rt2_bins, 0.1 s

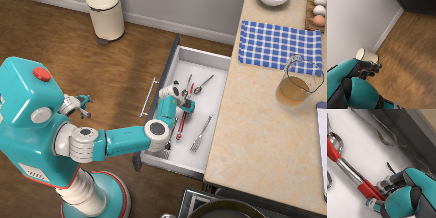R 398 -397 782, 19 5 -98, 7 -100 -4, 8, tips 10 17 82, 14 35 83, 3 35 83, -8 38 80, -18 41 72. L 254 -16 827, -5 0 -100, -100 0 5, 63, tips 10 8 81, 14 -69 82, 3 -70 83, -8 -70 80, -19 -69 68. Camera -179 -458 1843, 45 13 -88, 28 -96 0

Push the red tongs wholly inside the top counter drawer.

0 128 127 126 128 130 128 253 128 127 128 128 129 128 128 128 128 128 128 128 128 128 128 128 128 128 128 128 128 0 128 128 128 128 128 128 128 128 128 128 128 128 128 128 128
